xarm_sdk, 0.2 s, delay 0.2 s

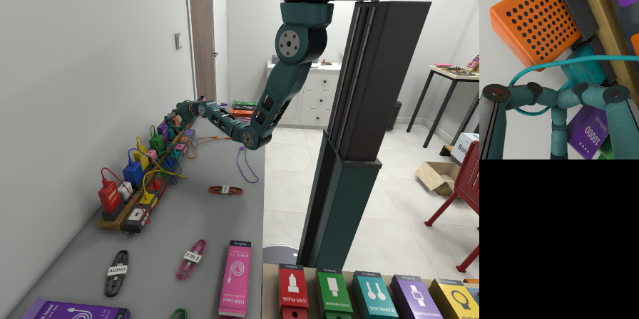R 578 -332 105, 81 -4 -58, -21 91 -36, 0, tips 0 -9 137, 5 3 135, -9 5 137. Base. Camera 210 721 580, 3 -85 -53, -100 -4 1
arm.set_servo_cartesian([577.6, -332.4, 104.7, -148.2, 46.8, -142.6])
arm.set_gripper_position(2)
arm.move_thumb(0.0, -9.2, 136.5)
arm.move_index(5.3, 3.1, 134.6)
arm.move_middle(-8.8, 5.1, 137.3)
base.move(0.0, 0.0, 0.0)

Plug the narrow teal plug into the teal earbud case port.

arm.set_servo_cartesian([577.5, -332.3, 104.6, -149.4, 46.5, -143.4])
arm.set_gripper_position(77)
arm.move_thumb(0.0, -16.4, 136.4)
arm.move_index(14.3, 8.1, 136.5)
arm.move_middle(-13.7, 8.0, 136.3)
base.move(-0.1, 0.0, 0.0)
